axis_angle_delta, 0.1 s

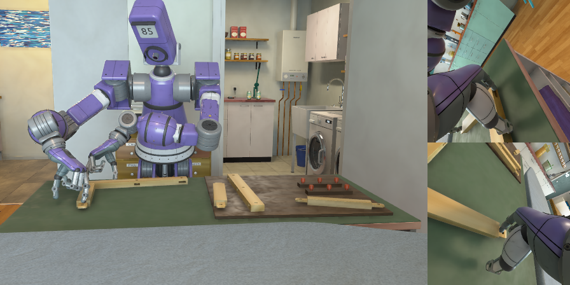R 640 -243 890, 24 -13 -96, 25 97 -7, 44, tips 15 8 124, 17 92 125, 6 43 74, -10 40 66. L 407 -197 881, 40 9 -91, -21 98 1, 51, tips 15 -2 125, 12 -93 124, 6 -43 74, -10 -40 66. Base. Camera 1775 82 1243, -98 8 -17, 8 100 1

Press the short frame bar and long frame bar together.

right position: 1.0 0.0 0.7; rotation: -0.62 -0.53 -0.58 0.9; gripper: 4.6; thumb: 0.0 0.0 0.0; index: 0.2 0.3 0.0; middle: 0.0 0.0 0.0; ring: 0.0 0.0 0.0
left position: -0.5 -0.1 0.1; rotation: -0.58 0.79 -0.21 0.7; gripper: 5.2; thumb: 0.0 0.0 0.0; index: 0.2 0.0 0.1; middle: 0.0 0.0 -0.1; ring: 0.0 0.0 -0.1
base: 0.0 0.0 0.0
